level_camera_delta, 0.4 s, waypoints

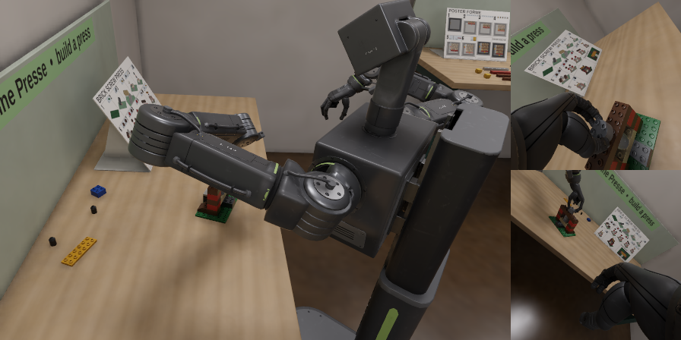R 318 536 1160, 0 100 0, -100 0 1, 40, tips 13 13 105, 20 65 105, 5 65 105, -9 34 55, -18 33 50. L -59 606 886, 2 100 0, 72 -1 -70, 25, tips 13 -20 104, 20 -57 105, 5 -57 105, -9 -35 47, -18 -35 43. Base. Camera 737, 4 56 83, 100 -8 0

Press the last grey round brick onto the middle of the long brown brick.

R500500500500500500499t500500500m500501501r500500500l501500499 L500508500500500499486t502477493i499511497m499511496r500500500l500500500 B500500500
